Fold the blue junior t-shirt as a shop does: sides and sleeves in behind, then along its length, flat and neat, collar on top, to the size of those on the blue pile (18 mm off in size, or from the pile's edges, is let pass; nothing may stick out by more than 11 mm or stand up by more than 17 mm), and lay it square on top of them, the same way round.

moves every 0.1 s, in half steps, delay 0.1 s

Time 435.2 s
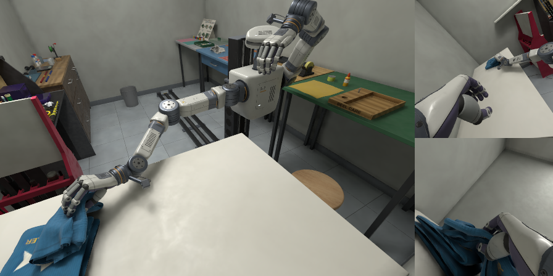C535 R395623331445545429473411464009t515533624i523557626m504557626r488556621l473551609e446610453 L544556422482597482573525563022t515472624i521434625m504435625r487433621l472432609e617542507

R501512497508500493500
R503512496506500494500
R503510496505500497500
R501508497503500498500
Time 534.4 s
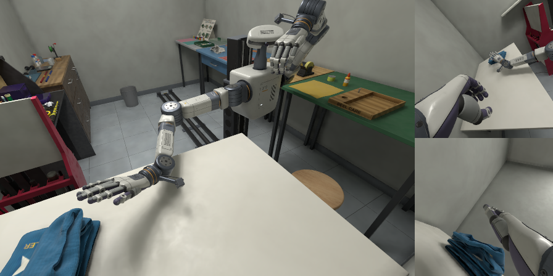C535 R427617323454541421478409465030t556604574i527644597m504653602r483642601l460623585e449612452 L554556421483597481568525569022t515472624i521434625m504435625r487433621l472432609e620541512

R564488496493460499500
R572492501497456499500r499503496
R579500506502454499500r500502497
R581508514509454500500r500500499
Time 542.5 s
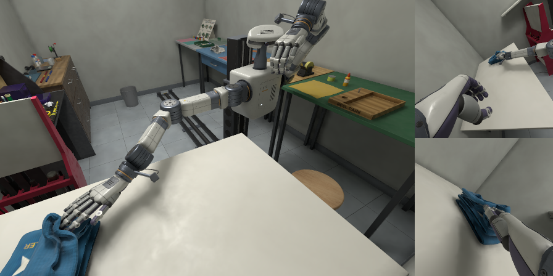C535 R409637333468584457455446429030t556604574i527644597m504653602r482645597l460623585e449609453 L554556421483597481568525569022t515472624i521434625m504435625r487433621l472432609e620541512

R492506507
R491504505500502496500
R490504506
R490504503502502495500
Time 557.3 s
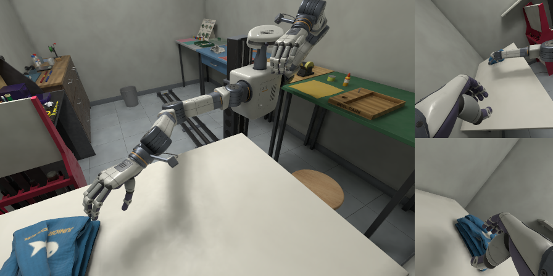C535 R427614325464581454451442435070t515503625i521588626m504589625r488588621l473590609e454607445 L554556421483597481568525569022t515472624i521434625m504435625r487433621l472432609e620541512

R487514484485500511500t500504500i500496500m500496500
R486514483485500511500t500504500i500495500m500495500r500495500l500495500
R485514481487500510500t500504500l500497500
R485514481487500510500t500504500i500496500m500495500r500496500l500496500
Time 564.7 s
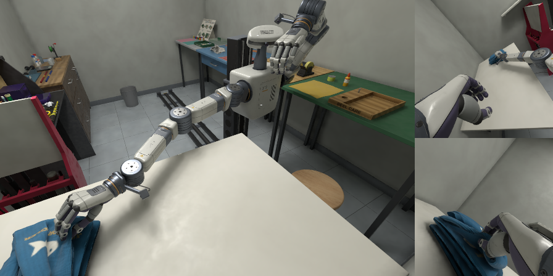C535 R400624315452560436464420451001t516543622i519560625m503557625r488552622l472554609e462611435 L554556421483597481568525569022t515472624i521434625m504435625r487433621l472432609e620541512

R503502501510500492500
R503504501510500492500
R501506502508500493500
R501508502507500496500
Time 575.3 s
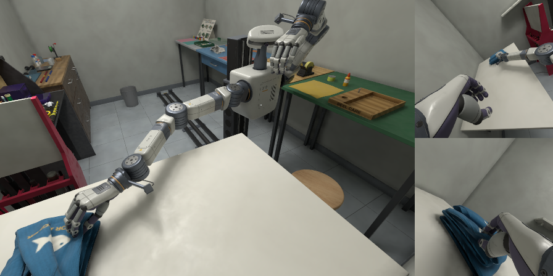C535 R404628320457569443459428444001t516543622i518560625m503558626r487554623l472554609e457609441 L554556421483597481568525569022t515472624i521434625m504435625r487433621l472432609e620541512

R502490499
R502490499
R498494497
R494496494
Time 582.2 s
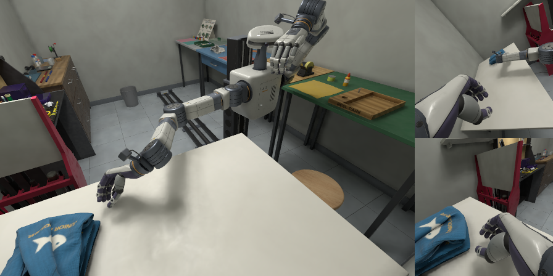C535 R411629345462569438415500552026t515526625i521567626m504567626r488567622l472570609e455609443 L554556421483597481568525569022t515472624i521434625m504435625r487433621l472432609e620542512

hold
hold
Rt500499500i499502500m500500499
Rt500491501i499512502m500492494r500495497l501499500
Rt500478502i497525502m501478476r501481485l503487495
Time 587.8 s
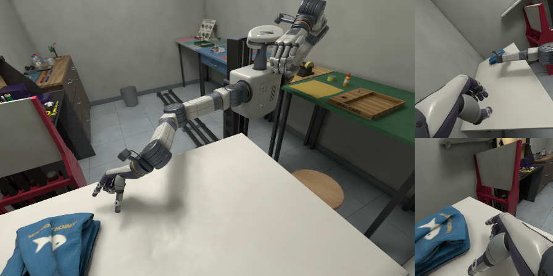C535 R410629345461568438415500553069t515489623i515604624m506543574r490540566l479539560e455609443 L554556421483597481568525569022t515472624i521434625m504435625r487433621l472432609e620542512

R495516491502504499500t500505502i500498501
R494514490500504500500t500517503i500488502m500500497r500500497l500500498
R496516489500504500500t500503500i500501499m500501500r499500500l500499500
R495514487t500504499i500501499m500500501l500499500
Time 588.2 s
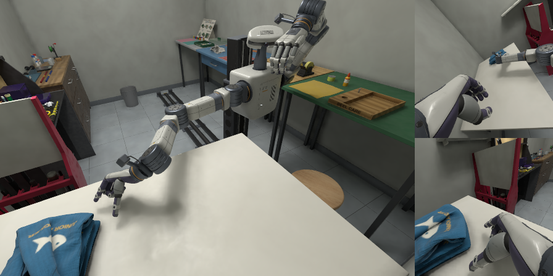C535 R410632343460569440417500555056t515498626i515594627m506543574r490540566l479539559e458609440 L554556421483597481568525569022t515472624i521434625m504435625r487433621l472432609e620542512

R495514487502502499500t500495498i500505498r500500501l500500501
R492512486502502499500t500499499i500500499
R492512486t500502499i500498499
R492510486t500504500i500497500
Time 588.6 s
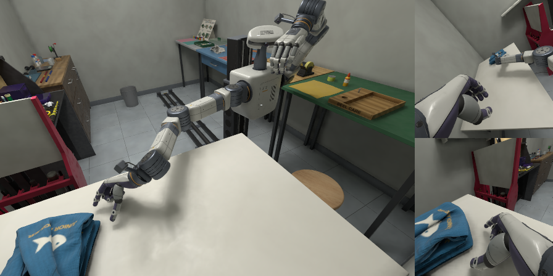C535 R409635341459570441418500557054t515500625i515594626m506543575r490540566l479539560e460610436 L554556421483597481568525569022t515472624i521434625m504435625r487433621l472432609e620542512

R489508485t500504500i500496500
R489506485t500507501i500492501m500500499
R491506484t501521499i501478499m500500497r500501498l500500498
R491506484t500504500i500496500m500501500r500501500l501500500
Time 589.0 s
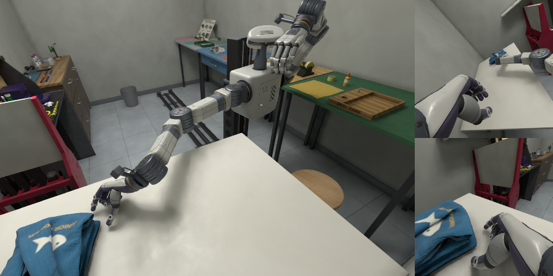C535 R407637338459570441418499557047t515504625i515589626m506543574r490540566l479539560e464610433 L554556421483597481568525569022t515472624i521434625m504435625r487433621l472432609e620542512

R489504485t501515498i501487498m500500498r500500498l500500498
R490502487t499491500i499510500m500500502r500500501l500500501
R491502489m500500501
R492502490t500488500
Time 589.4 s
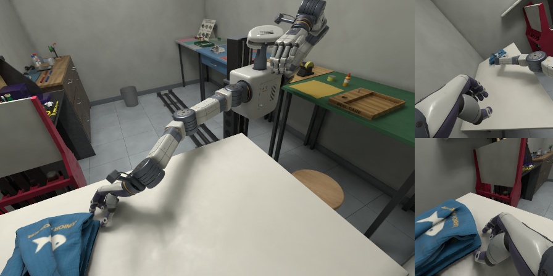C535 R405637335459570441418499557027t515518624i516576625m506543573r490540565l479539558e468610429 L554556421483597481568525569022t515472624i521434625m504435625r487433621l472432609e620542512

Rt500494500i500504500
R498500497t500498500
hold
Rt500501500
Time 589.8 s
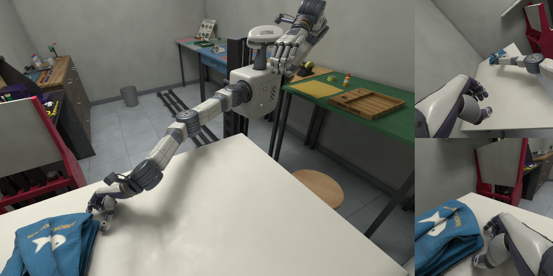C535 R404638334459570441418499557044t515506624i515587626m506544574r490540566l478539560e471610426 L554556421483597481568525569022t515472624i521434625m504435625r487433621l472432609e620542512

hold
Rt500504500i500496500
Rt501519499i502481499m500500498r500500498l501500498
R498500501t501508500i501492500m500500499r500499500l501500500
Rt500498500i500503500m500500501r500500501
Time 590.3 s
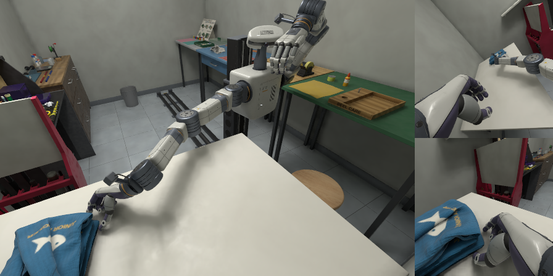C535 R404638334459570441418499557030t515515624i516576626m506544573r490540565l479539559e471610426 L554556421483597481568525569022t515472624i521434625m504435625r487433621l472432609e620542512

Rt500490500m500500501r500500501l500500501
R500500500m500500501
Rt500497500
hold
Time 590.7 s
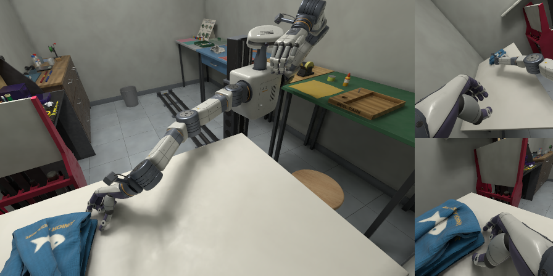C535 R404638334459570441418499557040t515508624i515584626m506544574r490540566l479539559e471610426 L554556421483597481568525569022t515472624i521434625m504435625r487433621l472432609e620542512

Rt500506500i500497500
Rt501517499i501487499m500500498r500500498l500500498
Rt500508500i500493500m500500499r499500500l500500499
Rt500497500i500502500m500500501r500500501l500500501
Ri499507500m500500501r500500501l500500501
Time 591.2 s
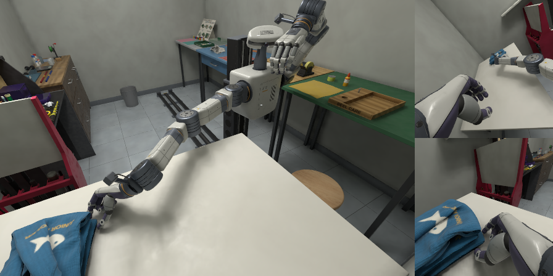C535 R404638334459570441418499557025t516519624i516575625m506544573r490540565l479539558e471610426 L554556421483597481568525569022t515472624i521434625m504435625r487433621l472432609e620542512

hold
hold
hold
R499500503t500505500i500497500
Rt500511499i501490499m500500498r500500498l501500499
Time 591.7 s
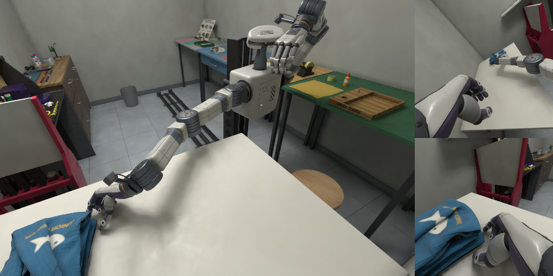C535 R404638334459570441418499557036t515511624i515582625m506544574r490540566l478539559e471610426 L554556421483597481568525569022t515472624i521434625m504435625r487433621l472432609e620542512

Rt500507500i501494500m501500500r499500500l501500500
Rt501521496i502481496m500500498r500500498l500500498
Rt500498500i500501500m500500501r500500501l500500501
R498500501t500497501i499503501
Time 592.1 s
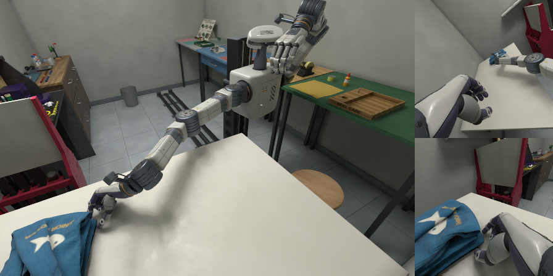C535 R404638334459570441418499557021t515521624i516572625m507544573r490540565l479539559e471610427 L554556421483597481568525569022t515472624i521434625m504435625r487433621l472432609e620542512

Rt500495501i499504501
Ri499501501m500500501
Ri500499500
Ri500499500
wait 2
Rt500504500i500496500
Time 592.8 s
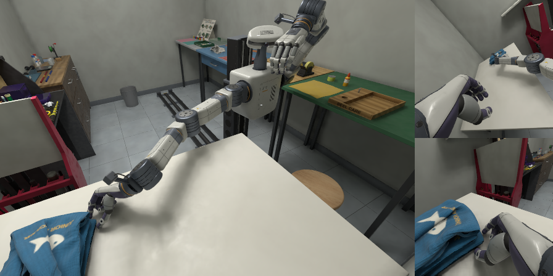C535 R404638334459570441418499557024t515520624i515574625m506543574r490540566l479539560e470610427 L554556421483597481568525569022t515472624i521434625m504435625r487433621l472432609e620542512

Rt501515497i502485497m500500498r500500498l500500498
Rt500507499i500493499m500500499r500500499l500500499
Rt499499500i499502500m500500501r500500501l501500500
Rt500503500i500496500m500500501r500500501
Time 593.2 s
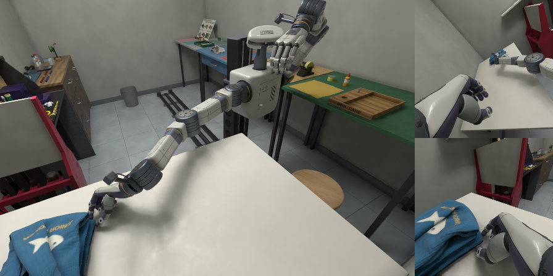C535 R404638334459570441418499557015t515526624i515568625m506543573r490540565l479539559e470610427 L554556421483597481568525569022t515472624i521434625m504435625r487433621l472432609e620542512

Rm500500498r500500499l500500499
Rt501506499i501493499r500500497l500500498
Rt501506499i501494499m500500497l500500497
Rm500500497r500500497
Rt500504499i500496499m500500497r500500497l501501498
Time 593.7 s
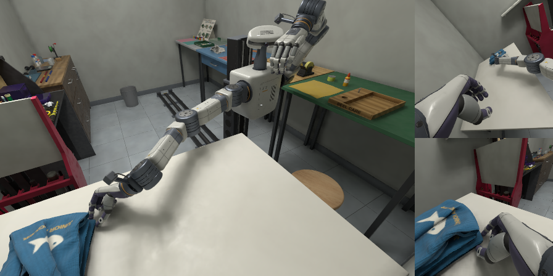C535 R404638334459570441418499557013t515527624i516566625m506543571r490540563l479539557e470610427 L554556421483597481568525569022t515472624i521434625m504435625r487433621l472432609e620542512

Rt500503500i500497500m500500497l500501498
Rr500501498
Rt500502500i500498500
Rt500501500i500498499m500500501r500501500
R500502500i500499499m500500502r500500501l501500501
Rr500500502l501500502
Rt501500500i500499500m500500502r500500502
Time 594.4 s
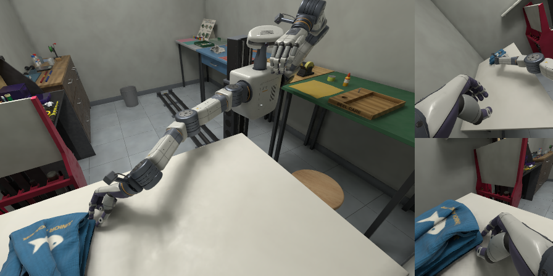C535 R404638334459570441418499557014t515527624i515567625m506543569r490541561l479540555e470610427 L554556421483597481568525569022t515472624i521434625m504435625r487433621l472432609e620542512

R501502502m500500502r500500502
R502502503l500499501
R503500505t500501500m500500502r500500501l500499501
R504500507t500499500i500502500r500500501
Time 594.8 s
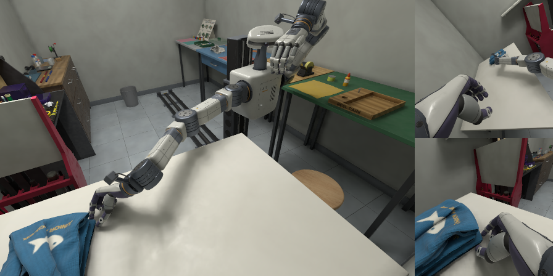C535 R404638335459570441418499557014t516526624i515567625m507543571r490541563l479540557e469610427 L554556421483597481568525569022t515472624i521434625m504435625r487433621l472432609e620542512

R505498509t500497500i500503500m500500502r500500502l500500502
R505500509m500500502
R506500506r500500502l500500502
R504500507
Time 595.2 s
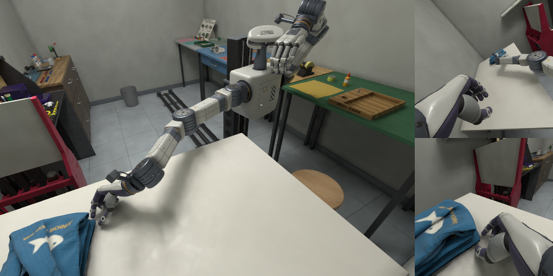C535 R405638336459570441418499557017t515524624i515569625m507543573r490541565l479539559e467610430 L554556421483597481568525569022t515472624i521434625m504435625r487433621l472432609e620542512

R506500506
R504500507
hold
hold
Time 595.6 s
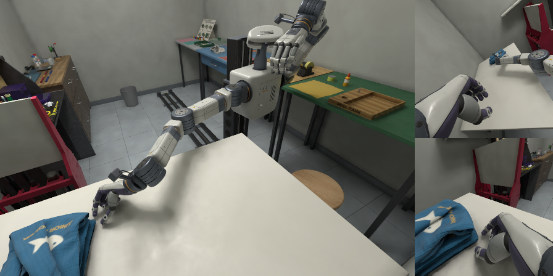C535 R406638337459570441418499557018t515524624i515569625m507543574r490541566l479539560e465610432 L554556421483597481568525569022t515472624i521434625m504435625r487433621l472432609e620542512

hold
R502494503
R505486509
R508478514
R511474515
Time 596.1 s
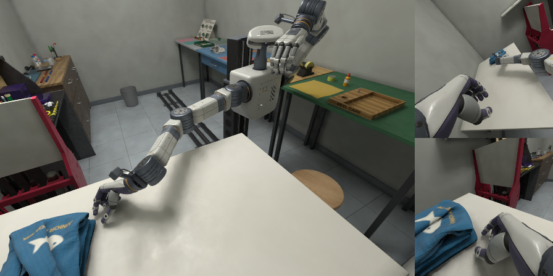C535 R406637338459570441418499557018t515524624i515569625m507543574r490541566l479539560e464610433 L554556421483597481568525569022t515472624i521434625m504435625r487433621l472432609e620542512

R511472516
R511472516
R509476516
R507480512
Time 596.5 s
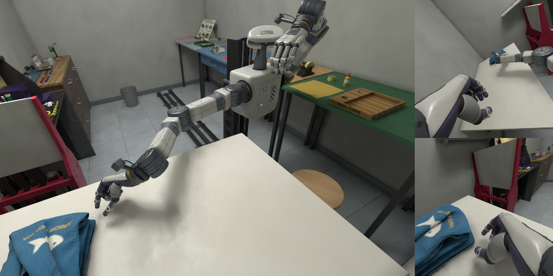C535 R408632341459570441418499557018t515524624i515569625m507543574r490541566l479539560e460609436 L554556421483597481568525569022t515472624i521434625m504435625r487433621l472432609e620542512

R504488507
hold
hold
hold
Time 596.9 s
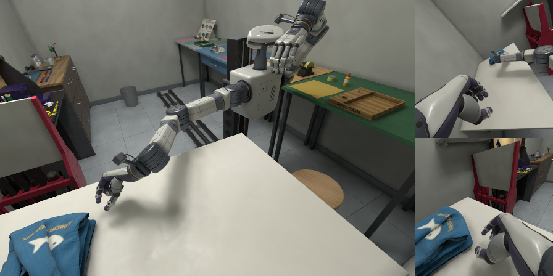C535 R409629343459570441418499557018t515524624i515569625m507543574r490541566l479539560e459609438 L554556421483597481568525569022t515472624i521434625m504435625r487433621l472432609e620542512

Ri500501500
Rt515505500i499513501m499500506r500499501
Rt539525492i500537496m498511532r500498515l500499506
Rt550545477i505557484m496553551r496523547l497508530
Rt537560461i510557474m497597530r493575549l487542544
Rt503561454i509535479m500599496r491605514l481574526
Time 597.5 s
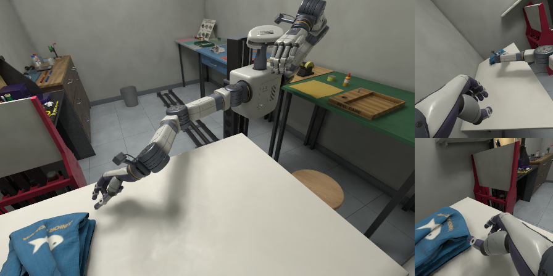C535 R409629343459570441418499557020t552544618i516604622m505554607r490539585l480538569e459609438 L554556421483597481568525569022t515472624i521434625m504435625r487433621l472432609e620542512

Rt489540469i507516487r496583486l481572499
Rt488520484i504507492l492542485
Rt494506496m500506494r500510491l500515490
Rt496501500i501503497m500502498r500503497l502506494
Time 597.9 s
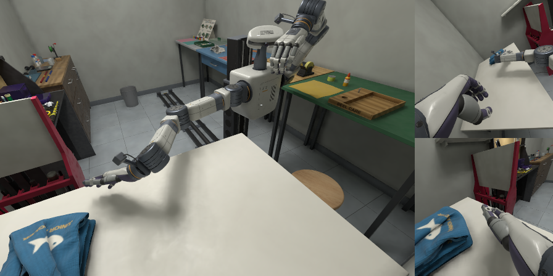C535 R409629343459570441418499557029t559603574i526641599m504652603r483642600l459616591e459609438 L554556421483597481568525569022t515472624i521434625m504435625r487433621l472432609e620542512

R504502503503496501500t497501501l501505495
R505506504506490503500t497501501l500504496
R507508508510486506500t498501500
R507510508510482506500t496501500
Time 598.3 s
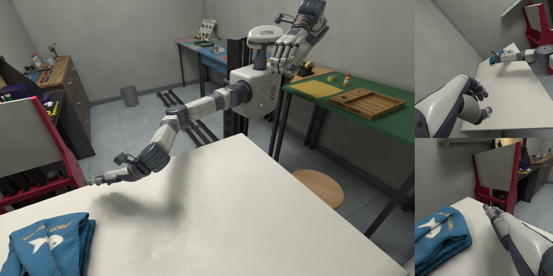C535 R410629343460570441416498555030t556604574i527644597m504654602r482644598l460622586e458609439 L554556421483597481568525569022t515472624i521434625m504435625r487433621l472432609e620542512

R508510510510482506500t499500500
R508510510511480508500t501500500
R507510512513478507500e480508530 Le500498500
R505512513514478508500
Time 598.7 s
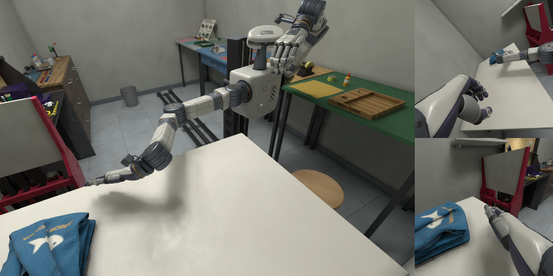C535 R411631345464573442411491544029t554604574i527643597m504654602r482644598l460623585e454609444 L554556421483597481568525569022t515472624i521434625m504435625r487433621l472432609e620542512

R505512513514476508500
R505512513514476508500
R506512515516476507500
R506510515516474507500
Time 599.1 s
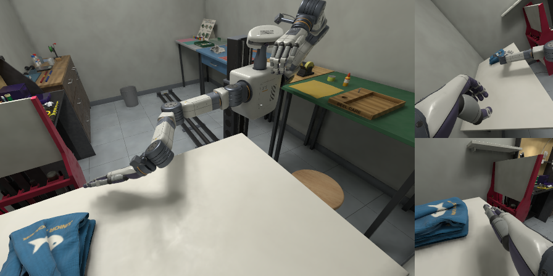C535 R412634347468576443406482529030t556604574i527643597m504654602r482644598l460623585e450610450 L554556421483597481568525569022t515472624i521434625m504435625r487433621l472432609e620541512

R503512517517474509500
R503510517515472510500
R503510517515472510500
R502510520517470509500
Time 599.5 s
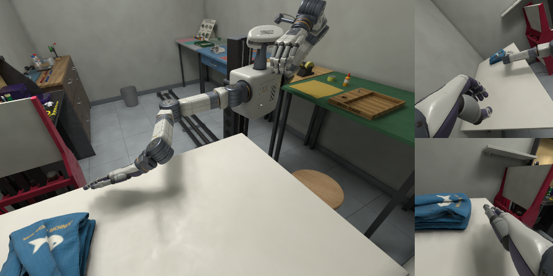C535 R413636350473580446404475511030t556604574i527643597m504654602r482644598l460623585e447610457 L554556421483597481568525569022t515472624i521434625m504435625r487433621l472432609e620541512

R499510519517472509500
R497508520517472511500
R496508518517472511500
R496506518517470511500
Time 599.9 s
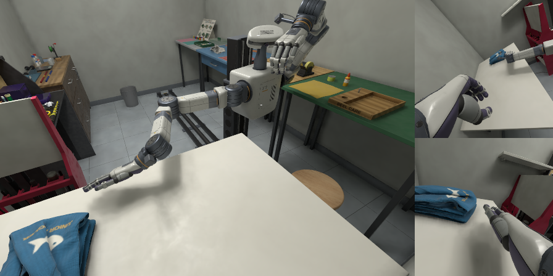C535 R414638354477584451406468490029t556604574i527643597m504654602r482644598l460623585e444609464 L554556421483597481568525569022t515472624i521434625m504435625r487433621l472432609e620541512

R496506518518470508500
R495504519517470509500
R493504520517470511500
R492504518517470511500
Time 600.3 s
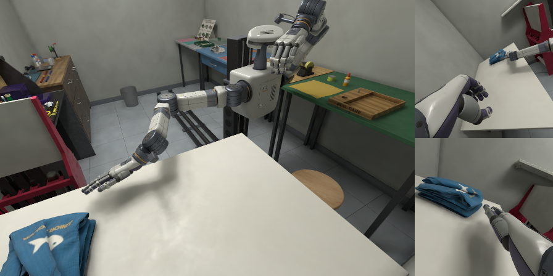C535 R413639358481588457412465468029t556604574i527643597m504654602r482644598l460623585e442608470 L554556421483597481568525569022t515472624i521434625m504435625r487433621l472432609e620541512

R493504516517470511500e494496526
R490502515517472509500
R490500515517472509500
R490500515517472509500
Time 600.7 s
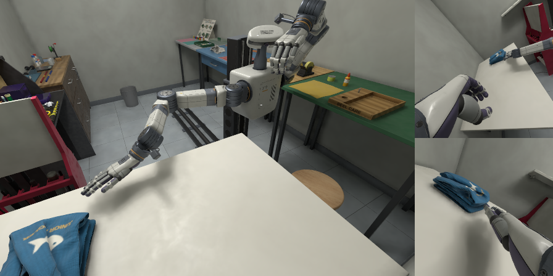C535 R412640361482591463423464448029t556604574i527643597m504654602r482644598l460623585e441606476 L554556421483597481568525569022t515472624i521434625m504435625r487433621l472432609e620541512

R491500512517472509500
R490502510517472509500
R487502510517474509500
R488502507515474510500
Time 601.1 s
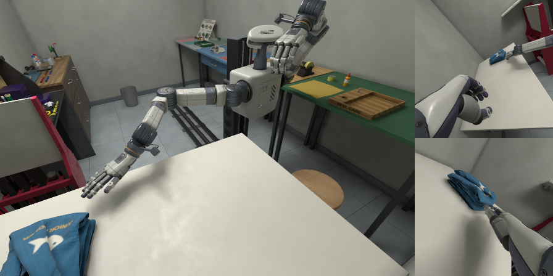C535 R410640364482594470436466431029t556604574i527643597m504654602r482644598l460623585e440604478 L554556421483597481568525569022t515472624i521434625m504435625r487433621l472432609e620541512

R487502505515474510500
R488502502514476508500
R489502501514478508500
R491504500514478508500
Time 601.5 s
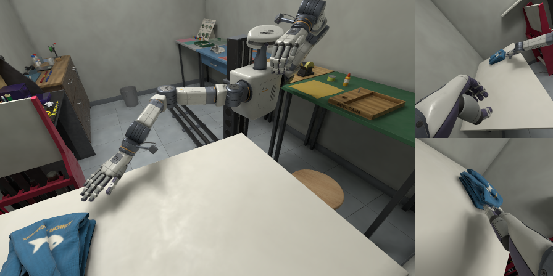C535 R407641365481595477451470418029t556604574i527643597m504654602r482644598l460623585e441601479 L554556421483597481568525569022t515472624i521434625m504435625r487433621l472432609e620541512

R490504499514478508500
R490502499513478507500
R489502497510480506500
R489502497510482506500
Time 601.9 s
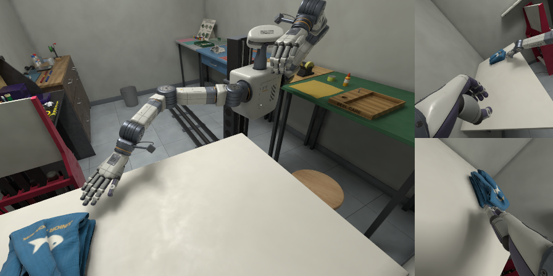C535 R405641365479596482465476410029t556604574i527643597m504654602r482644598l460623585e441601477 L554556421483597481568525569022t515472624i521434625m504435625r487433621l472432609e620541512

R491502496510484506500
R494502497510484506500
R494500497507486505500
R494500497507488505500
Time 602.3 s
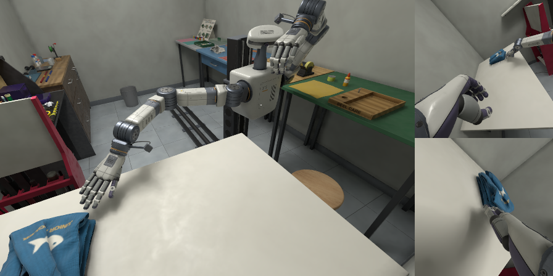C535 R403642365477596486476481405029t556604574i527643597m504654602r482644598l460623585e441602474 L554556421483597481568525569022t515472624i521434625m504435625r487433621l472432609e620541512

hold
R497500499501496502500
hold
R500500500
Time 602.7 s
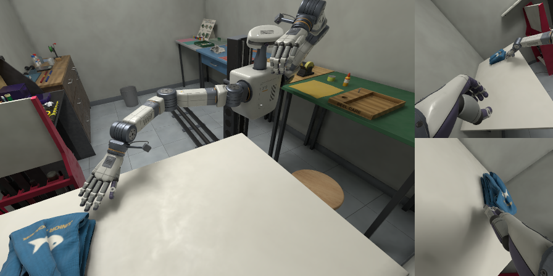C535 R403642364476596488482483403029t556604574i527643597m504654602r482644598l460623585e442603472 L554556421483597481568525569022t515472624i521434625m504435625r487433621l472432609e620541512

hold
R501500497
R499500494
R497502490501500497500
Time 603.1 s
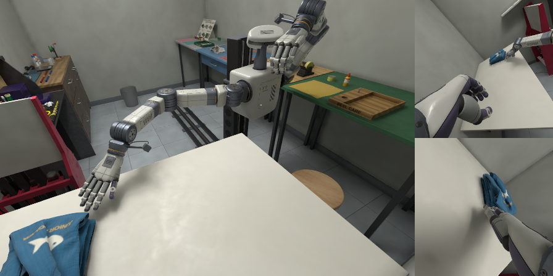C535 R403642364476596488482483403029t556604574i527643597m504654602r482644598l460623585e442603472 L554556421483597481568525569022t515472624i521434625m504435625r487433621l472432609e620541512

R497502486
R497504483
R497502483499500498500
R497502483498500497500
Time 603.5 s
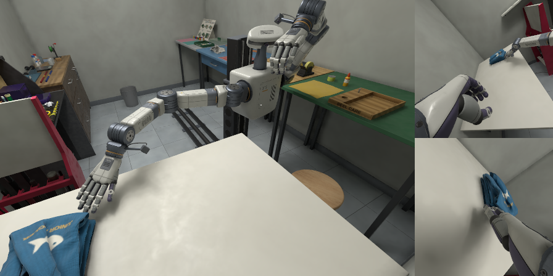C535 R402642362477597488482484403029t556604574i527643597m504654602r482644598l460623585e443603469 L554556421483597481568525569022t515472624i521434625m504435625r487433621l472432609e620541512

R497502483
R497504483500500496500
R497504483
R498502485
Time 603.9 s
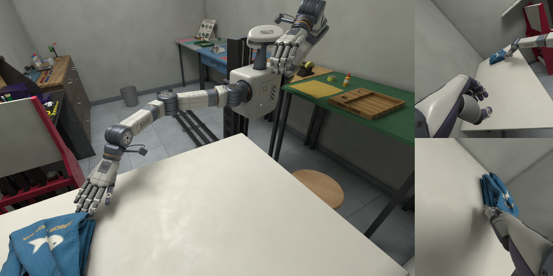C535 R402643358480597487482483403029t556604574i527643597m504653602r482644598l460623585e444605465 L554556421483597481568525569022t515472624i521434625m504435625r487433621l472432609e620541512

R498502488499500498500
R499504489
R497506495
R501506497
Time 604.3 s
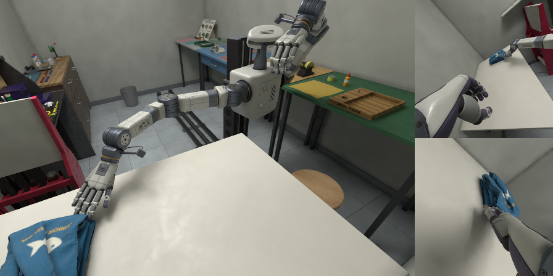C535 R401643356481597487481483403029t556604574i527643597m504653602r482644598l460623585e445605462 L554556421483597481568525569022t515472624i521434625m504435625r487433621l472432609e620541512

R500508500
R500510500
R500510500
hold
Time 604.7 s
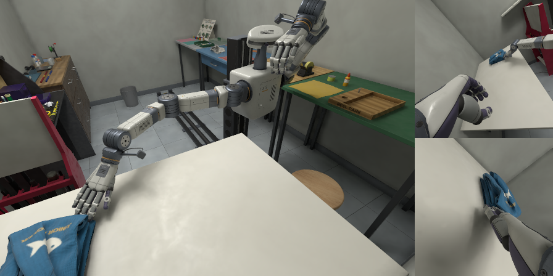C535 R401644356481597487481483403030t556604574i527644596m504654602r482644598l460623585e445606461 L554556421483597481568525569022t515472624i521434625m504435625r487433621l472432609e620541512

hold
hold
R500506500
R500508500i500499501m501499501
R499510498
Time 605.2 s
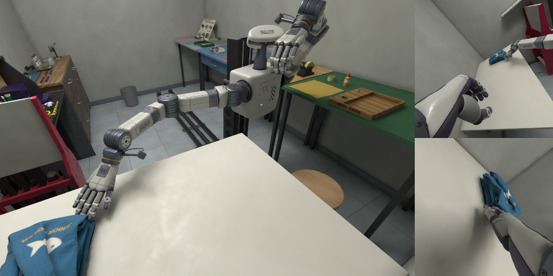C535 R401645356481597486481482403030t556604574i527644596m504654601r482644598l460623585e445606462 L555556421483597481568525569022t515472624i521434625m504435625r487433621l472432609e620541512

R499510498i500498502
R501510502
R503508505i501497503m502498502
R502508508i501497504m502497503
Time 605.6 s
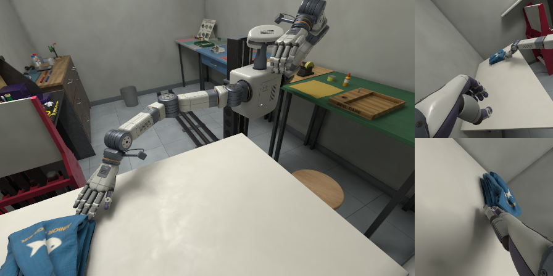C535 R402646356481597485481481404031t556604574i526645594m503655600r482644598l460623585e445606462 L555556421483597481568525569022t515472624i521434625m504435625r487433621l472432609e620541512

R503506510m502496504
R505506513
R506504515i501495505m502497504
R504506516m502496504
